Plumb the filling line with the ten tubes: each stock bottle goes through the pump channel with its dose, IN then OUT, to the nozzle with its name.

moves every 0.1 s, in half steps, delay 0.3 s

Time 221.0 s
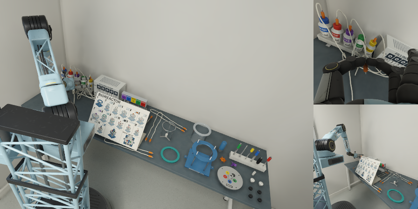C538 R376753612526539588595471485000t500487657i530617663m500510659r470615665e362613519

R507472606543514503500t500502500m500497499r500505496
R505488609543514501500t500503499i500499501m500496498e484610539
R504502576531508501500m500495498r500504497e486590529
R499506531t500504498i500498501m500494497
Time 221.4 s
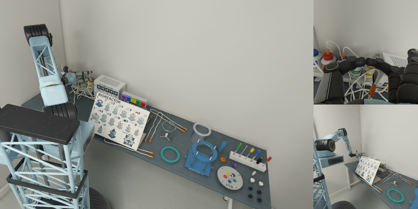C538 R378744633536510593592482466000t500488657i530617663m500509658r470615665e358627526

R500500502i500498501m500494497r500501499
Rt500504498i500498501m500493497
Rt500505498i500499501
Ri500499501m500492496r500498501
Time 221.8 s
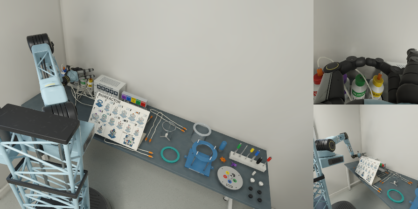C538 R378743646541495591590489459000t500489657i530616664m500508658r470619662e357643532

Ri500494504r500494504
Rt500501500i500492505m500499500r500492506
Rt500499500i500492505m500500501r500492505
Rm500501500r500493505
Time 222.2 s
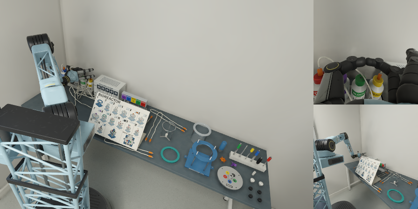C538 R378743646540495591591489459000t500489657i530614665m500508659r470617663e356643532

Ri500500501m500499499r500497502
R505498493492502499500t500499499i500503498m500501499r500501499
R513496482480504499500t500493500i500510493m500508500r500508494
R521494468468506501500t500487501i500514489m500514501r500515489
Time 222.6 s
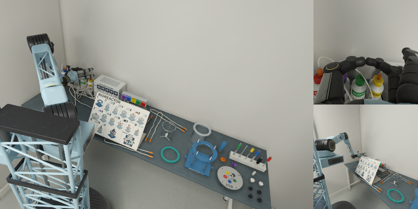C538 R378743646540495591591489459000t500488657i530606670m500509660r470608669e356643532

R527498457458508501500t500486501i500514490m500515501
R534500450445508501500i500509493m500510501r500509492
R539502441435508500500i500505496
R543504438435506500500t500498500m500501500
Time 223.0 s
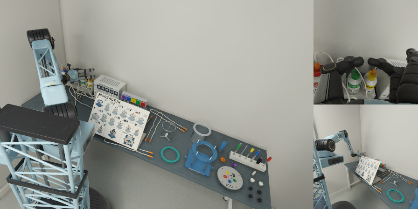C538 R382743641543510590589482459014t500480658i530617663m500518660r470619662e359634530

R539510443439504502500i500504496r500505496e542424469
R536514448444502503500i500504496r500505496e532442473
R534520450448500506500
R537526451453500508500
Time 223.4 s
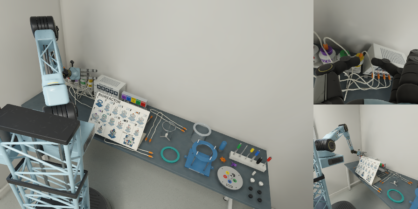C538 R390745628547546575587465466028t500473658i530622660m500525660r470620661e369614524

R537532453455498507500i500504496
R536538450455496509500
R540546445456494513500i500503497
R542550447460492515500
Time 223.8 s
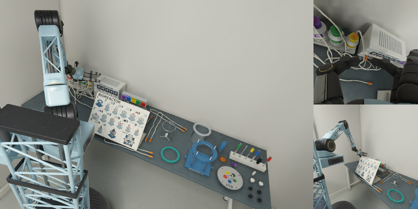C538 R398750617545571554589458481028t500473658i530622659m500525660r470625657e378604520

R541550451464492516500
R538550449466492518500i500503497
R544552444467490520500e603516522
R547558440467486524500e596520519
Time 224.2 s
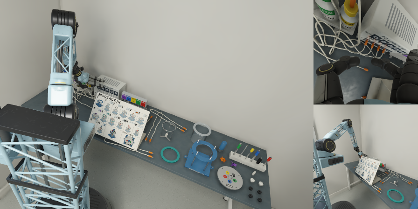C538 R404759607538586535592461495028t500473658i530622660m500525660r470625657e396602524

R544556444472486525500e606526517
R541552451475488522500i500503497e620532515
R534544458481492519500e615536512
R525538468484494517500e594534507
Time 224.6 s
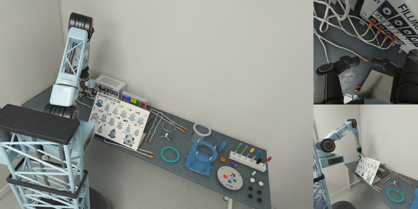C538 R412770595523596516596475511028t500473658i530621661m500525660r470625657e416604529

R515526477490496512500i500503497e563526504
R507512491e531514503
Ri500503497
R500500500500500500500i500503497
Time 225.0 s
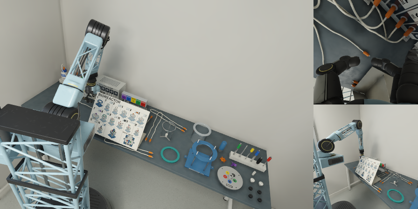C538 R419781585508600502597492521028t500473658i530619662m500525660r470625657e437611531

Ri500503497
R502510500i500503497
R500526500i500504496
R498542500
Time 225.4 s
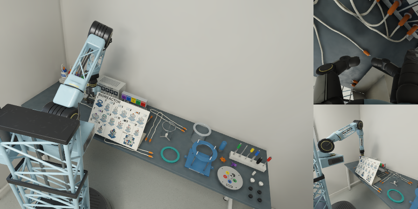C538 R420781584507600501597493521028t500473658i530617663m500525660r470625657e441613531

R498550500500502500500i500506495
R500552500
R500546500
R500536500i500505496
